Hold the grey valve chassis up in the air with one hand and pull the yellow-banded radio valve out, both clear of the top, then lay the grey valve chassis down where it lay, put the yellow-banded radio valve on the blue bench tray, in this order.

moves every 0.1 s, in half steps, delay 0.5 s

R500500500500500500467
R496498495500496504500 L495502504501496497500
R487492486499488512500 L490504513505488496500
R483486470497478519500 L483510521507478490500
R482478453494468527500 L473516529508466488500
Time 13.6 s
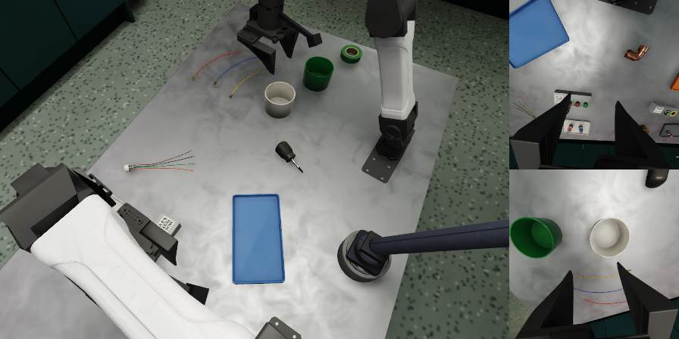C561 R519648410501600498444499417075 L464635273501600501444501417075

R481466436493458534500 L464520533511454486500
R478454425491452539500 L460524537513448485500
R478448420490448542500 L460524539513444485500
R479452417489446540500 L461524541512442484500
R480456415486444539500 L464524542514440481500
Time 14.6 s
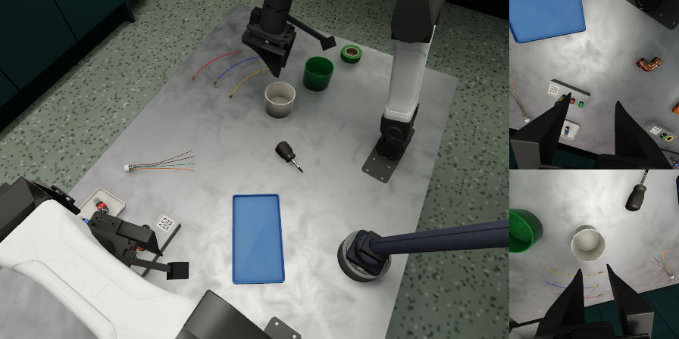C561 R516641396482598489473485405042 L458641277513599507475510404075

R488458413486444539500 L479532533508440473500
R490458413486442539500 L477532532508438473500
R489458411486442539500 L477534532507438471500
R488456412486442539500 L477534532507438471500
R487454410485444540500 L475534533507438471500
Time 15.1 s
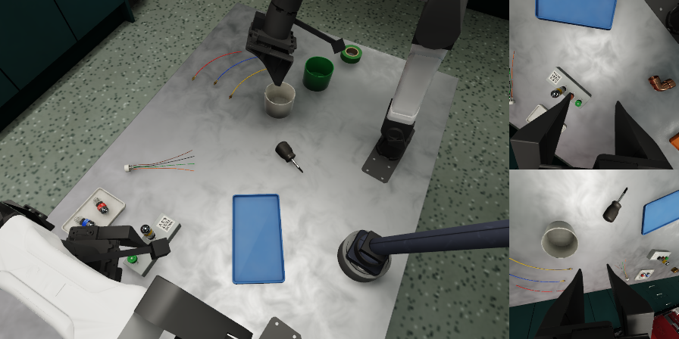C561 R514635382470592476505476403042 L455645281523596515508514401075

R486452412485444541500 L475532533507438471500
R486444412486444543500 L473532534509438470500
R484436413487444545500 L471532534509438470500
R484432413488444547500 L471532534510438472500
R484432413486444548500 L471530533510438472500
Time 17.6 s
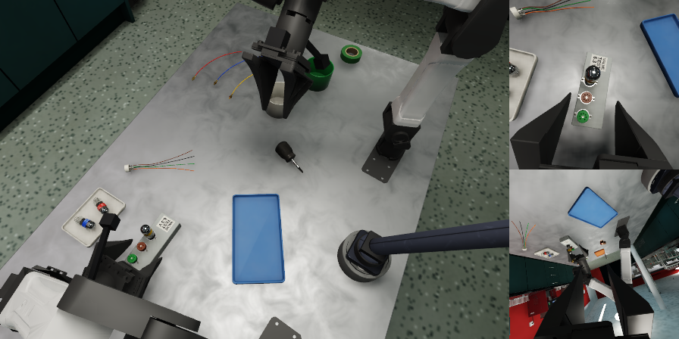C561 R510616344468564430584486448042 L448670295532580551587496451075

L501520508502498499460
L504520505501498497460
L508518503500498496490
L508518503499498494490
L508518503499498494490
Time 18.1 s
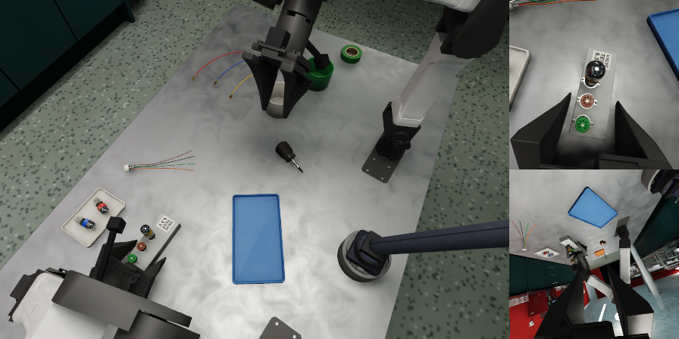C561 R510616344468564430584486448042 L447673296530579553588500452064

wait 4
L514480511504498494500
L521444519510500493500
L537406530516508497500
L556372539525518502500
L582362547532528503500
L604372548538536501500
L616394550541542499500
L619412548543546499500
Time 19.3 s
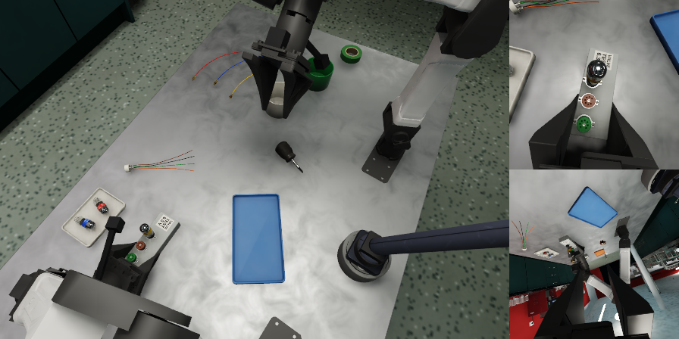C561 R510616344468564430584486448042 L447671297530579553587499451050

L619422546543546499500
L614420546545548502500
L603410551547546508500
L595404557551546511500
R494480485496492511500 L593402558551544512500
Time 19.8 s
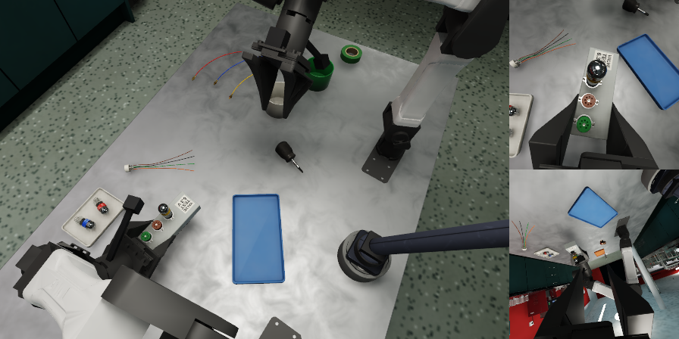C561 R510616344468564430584486448042 L462655305538572558576511436050

R496482480496488511500 L589404559554544514500
R501482467493482510500 L586406563555544515500
R506482454491474508500 L583408566557544516500
R508474438488464512500 L585414565559544516500
R507468427486456517500 L587420564558546512500
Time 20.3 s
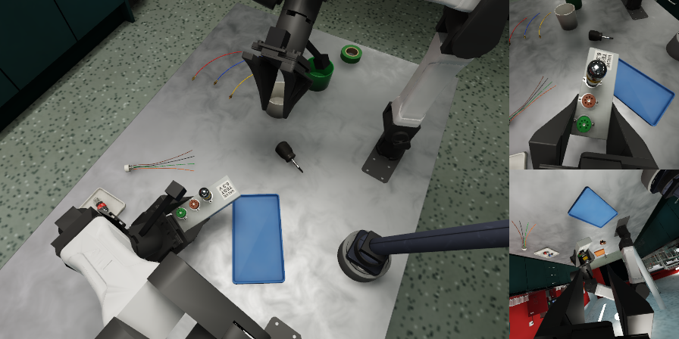C561 R510616344468564430584486448042 L480645313552563557555526421050

R506466423485452520500 L581428556554546509500
R505466426483454521500 L570436550549544507500
R506470439486460519500 L549448537540534502500
R505474452487470515500 L531464526
hold
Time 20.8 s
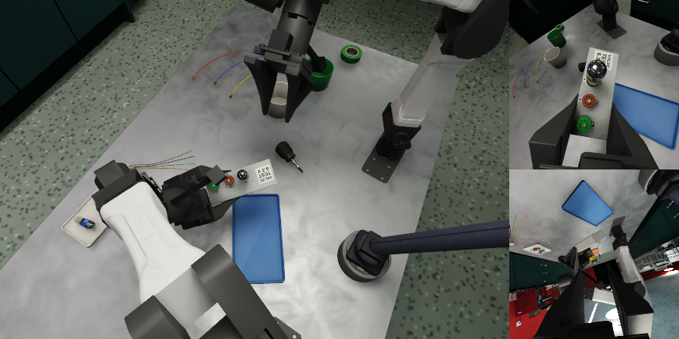C561 R510614338473561425590489459042 L496637322563555555530547417050

R503486477493486505500 L508480509513508494500
R502490484495490502500
hold
R501494487496494502500
R498504486501498506500
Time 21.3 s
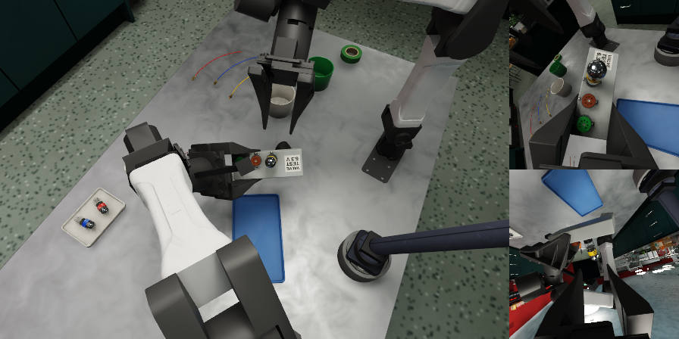C561 R511610329483554418597497478042 L505631327570550551513562423050

R493518484506500513500
R489538470510500518500
R489554461513500520500
R483548457
R477536458
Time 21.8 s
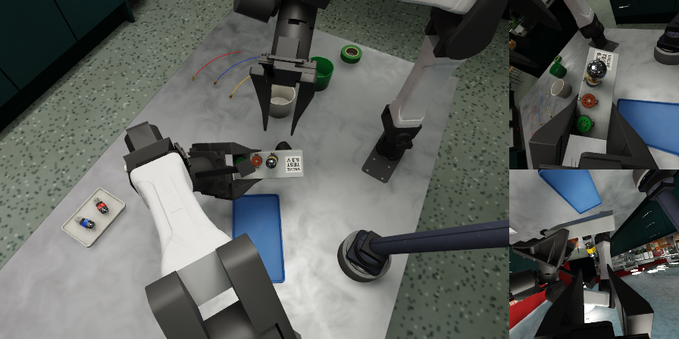C561 R511610328484554417598498480042 L505631327570549551512563423050

R473522468
R473512479
R481504486
hold
hold
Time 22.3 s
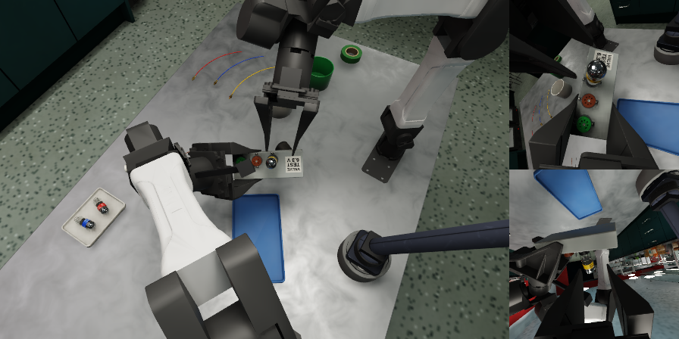C561 R512619322485557419599503483042 L505631328570549551511563423050

R499498498502502504471
hold
hold
hold
hold
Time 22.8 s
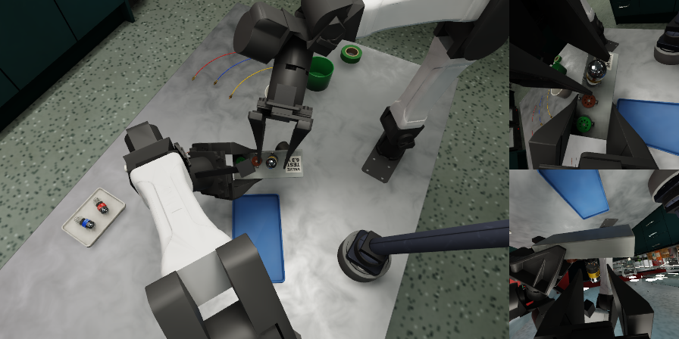C561 R508621319481556420598507481042 L505631328570549551511563423050

R502498499502502504494
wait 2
R504482485494496507500 L494500516505500502500
R508464468486490513500 L483520521502498510500
R511446456479482516500 L471540528498494520500
R516428443471476519500 L460560533495490528500
R523412433464470522500 L449574538492488536500
R527398423458466525500 L440588542491484543500
R531388417453462527500 L434598544490482546500
R536380412451460528500 L429604546487480549500
R536380412451458528500 L429604546487480549500
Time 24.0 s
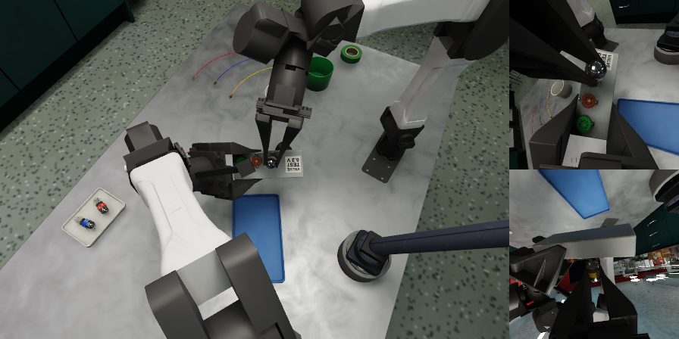C561 R508620319481556419598507481018 L505631328570550551512563423050

R536380412
hold
hold
R524428465474482516500
hold
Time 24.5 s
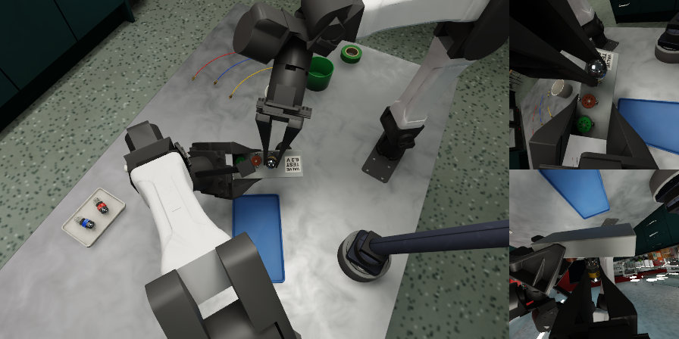C561 R508620318481555419598507482018 L504632328568551552511563423050

hold
hold
R504500494504498500500 L490498491497490497500
R500530496517498495500 L484492479492484492500
R498556496531500491500 L468494462485474487500
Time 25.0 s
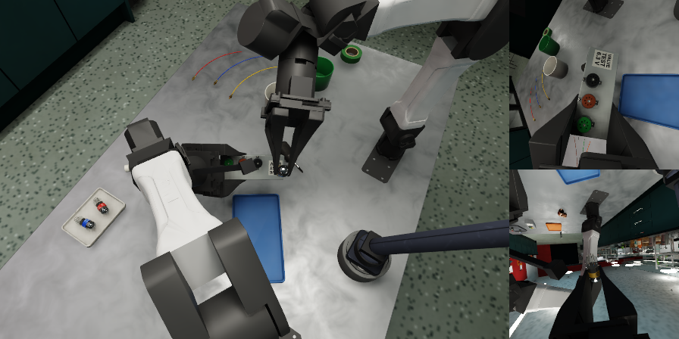C561 R512609308490539408599514495018 L496644333553566553503561421050

R492578497545502489500 L453496447479464481500
R485596500557502490500 L440496439475456478500
R484604507563504490500 L434500435474452474500
R483604512568508490500 L434510435473452473500
R485602515568510490500 L436518434471452469500
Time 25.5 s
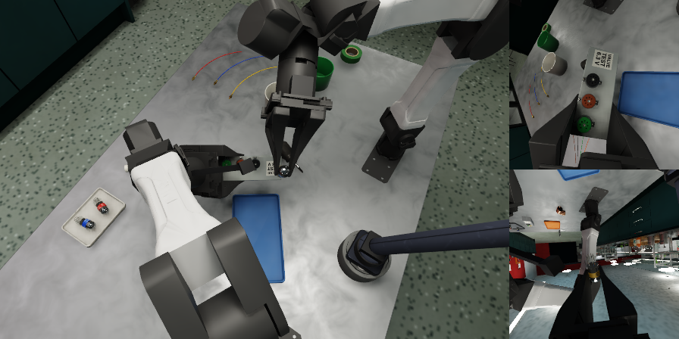C561 R512610308492540409599513497018 L494645332552567553507558419050

R486600517570510489500 L434528435469452468500
R484600518570510491500 L434534435469454468500
R482598519570510491500 L435540437468452466500
R482596519570510491500 L435546437466452467500
R483594521571510493500 L435550437465450465500
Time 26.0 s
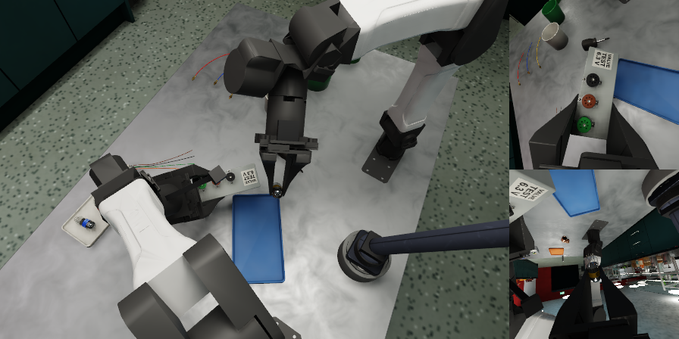C561 R510626306495566425600506499018 L481648322545569556535544417050

R481592521571510493500 L432548438466450467500
R483590521569510494500 L422544440468450472500
R485586520567508495500 L414544444472450475500
R486572519559508496500 L411546447473452479500
R490556517549506496500 L412548453476456484500
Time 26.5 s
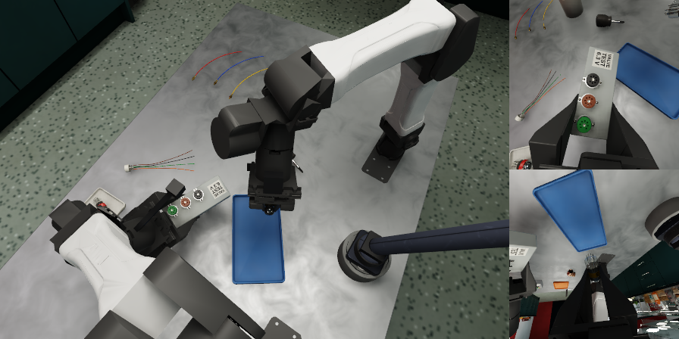C561 R508643306498588453600501498018 L467654311539572557562525426050

R494534516534506498500 L425556463481464491500
L441566471486474497500
L462574477490488502500
L478576479493496503500
L490568482493500503500
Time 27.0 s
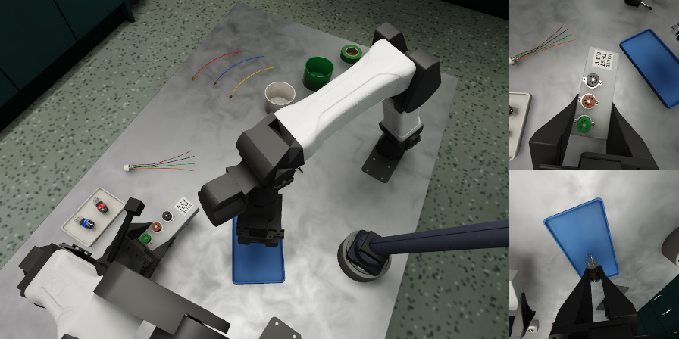C561 R505658307501599485600498496018 L453662301533576556583505444050

L497556484
hold
hold
L501516493498502501500
L502502499500500500516
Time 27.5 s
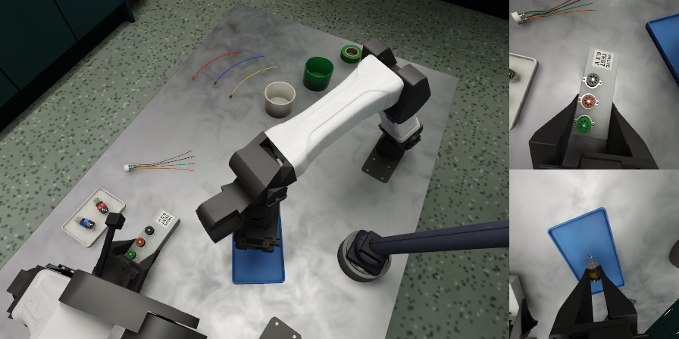C561 R505659309501600493600498494018 L446672297529579554588501452050

L503500501
hold
L502500499
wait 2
L500476500
R498504496 L499450498
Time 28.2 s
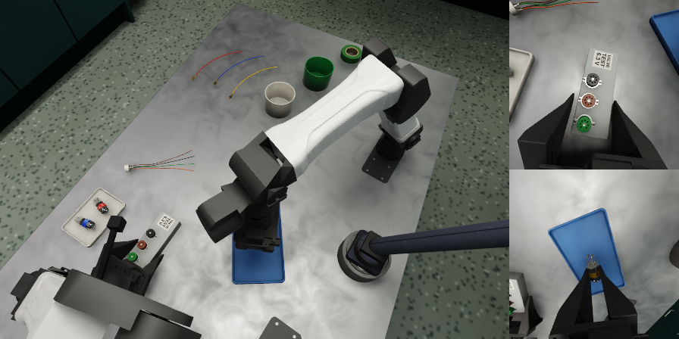C561 R505659309501600493600499494018 L447672297529579554588501452066

R493510494501500506500 L499416498
R488518492497500512500 L497382499
R485540491496500515500 L496364500
R490562493496500515500 L501366497
R493572494499500512500 L511396495
R492572491498500510500 L515430494
R488556488498500510500 L515458494
R487542486
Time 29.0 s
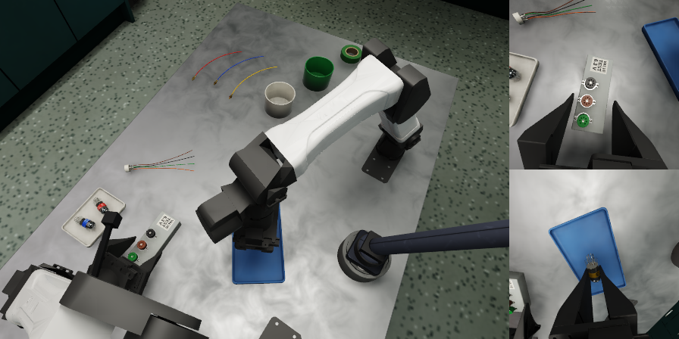C561 R504662309500600493600500494018 L446662297528579554588501452066

hold
hold
hold
hold
R496512495499500503500
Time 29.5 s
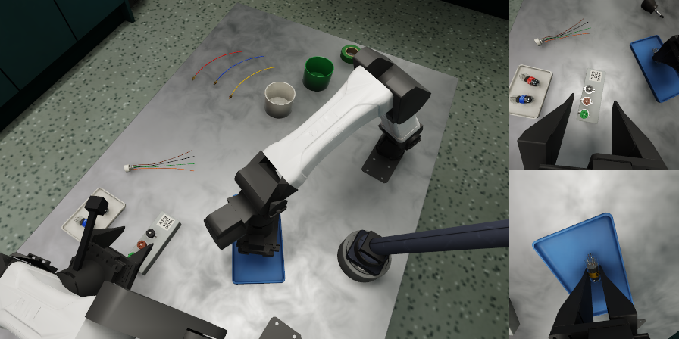C561 R505672310499600494600501494018 L447651297529579554588500452066

R500496500500500500515
R500492500
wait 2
R502490499
R503474501
R505454502
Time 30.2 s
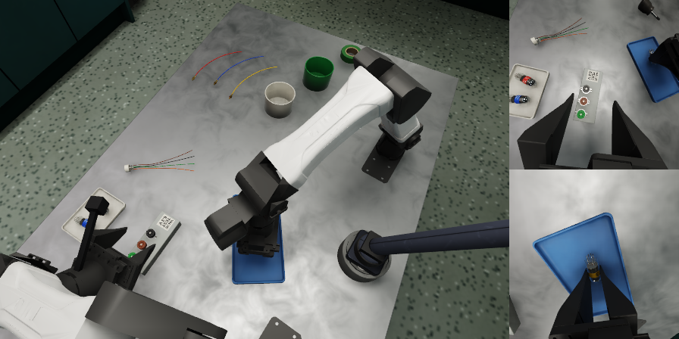C561 R505672310499600494600501494033 L448651296530579553588498452066

R505426502
R502396499
R501376497
R504370500
R511388504500500500500
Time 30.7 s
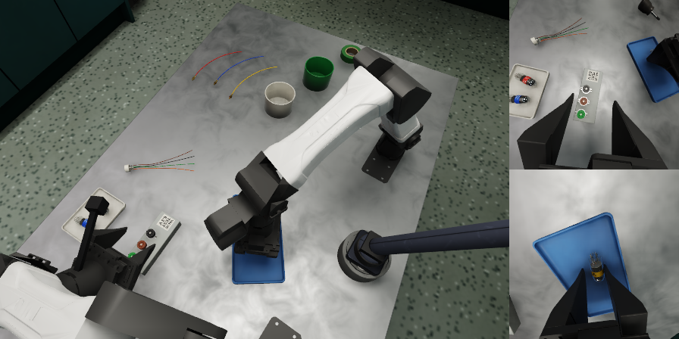C561 R505672310499600494600500494033 L448651296530579553588498452066

R517416508503500497500
hold
hold
R514480507505500496500
hold
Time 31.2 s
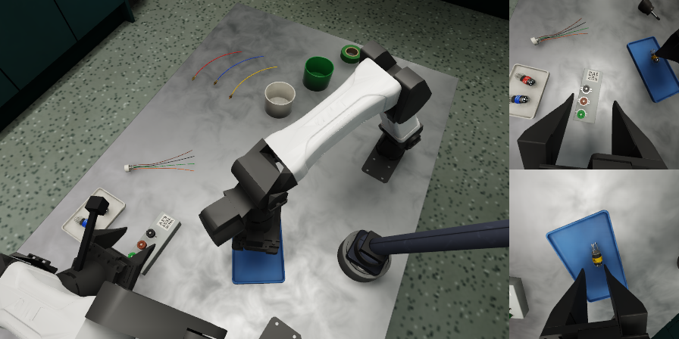C561 R504659309499600494600501494033 L448651296530579553588498452066

R504484498500500500500
hold
hold
hold
hold
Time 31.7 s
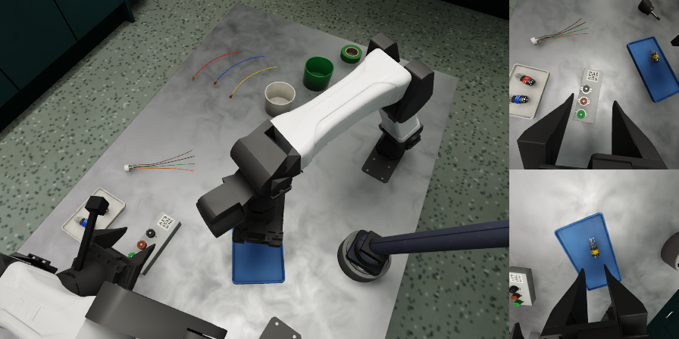C561 R506652311501600496600498494033 L448651296530579553588498452066

hold
hold
hold
hold
hold
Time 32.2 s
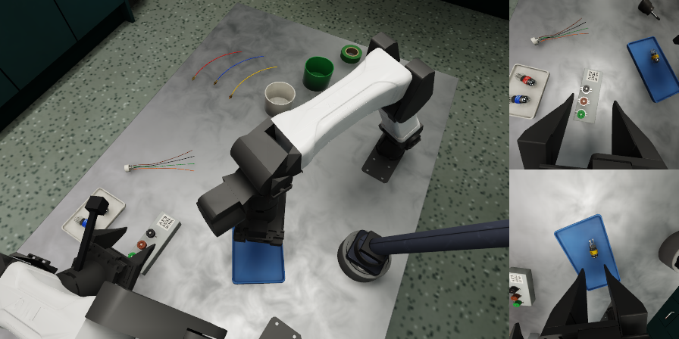C561 R506652311502600496600498494033 L448651296530579553588498452066

hold
hold
hold
hold
hold
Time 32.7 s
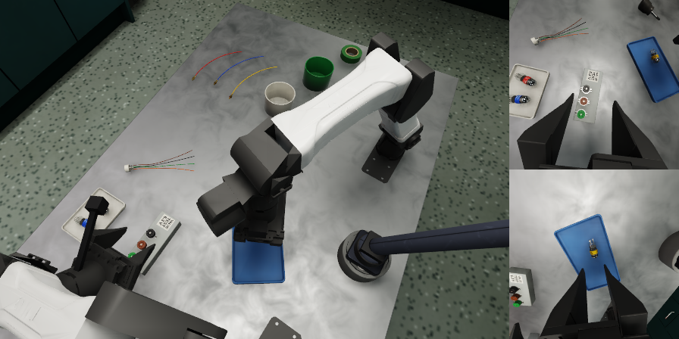C561 R506652311502600496600498494033 L448651296530579553588499452066

done
